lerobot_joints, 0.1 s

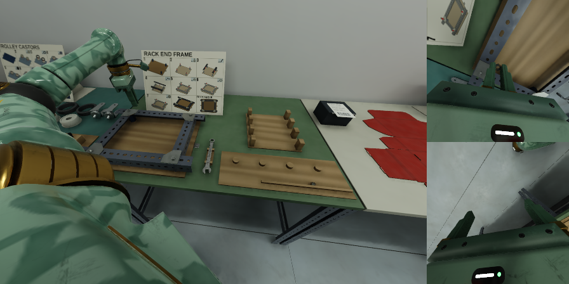R joints 41 122 -22 122 148 -99 47, 341 -457 208, 0 -1 -100, 0 100 -1, 110. L joints 138 97 -111 76 129 -127 167, 359 679 125, 1 -1 -100, -61 -79 1, 12. Torso joints 218. Base. Head 42 46. Camera 179 55 448, 51 47 -72, 67 -74 0
{"right_j1.pos": 40.7, "right_j2.pos": 121.8, "right_j3.pos": -22.2, "right_j4.pos": 122.0, "right_j5.pos": 148.2, "right_j6.pos": -98.9, "right_j7.pos": 46.7, "right_grip.pos": 100, "left_j1.pos": 138.0, "left_j2.pos": 96.5, "left_j3.pos": -110.8, "left_j4.pos": 75.7, "left_j5.pos": 129.2, "left_j6.pos": -127.2, "left_j7.pos": 167.2, "left_grip.pos": 11, "t1.pos": 218.3, "forward.pos": 0.0, "left.pos": 0.0, "turn_left.pos": 0.0, "pan.pos": 42.4, "tilt.pos": 45.8}

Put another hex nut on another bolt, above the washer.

{"right_j1.pos": 40.6, "right_j2.pos": 121.8, "right_j3.pos": -22.2, "right_j4.pos": 122.0, "right_j5.pos": 148.1, "right_j6.pos": -98.9, "right_j7.pos": 46.7, "right_grip.pos": 100, "left_j1.pos": 135.9, "left_j2.pos": 94.4, "left_j3.pos": -109.4, "left_j4.pos": 63.6, "left_j5.pos": 125.7, "left_j6.pos": -124.6, "left_j7.pos": 171.6, "left_grip.pos": 8, "t1.pos": 218.3, "forward.pos": 0.0, "left.pos": 0.2, "turn_left.pos": 0.0, "pan.pos": 42.2, "tilt.pos": 45.8}
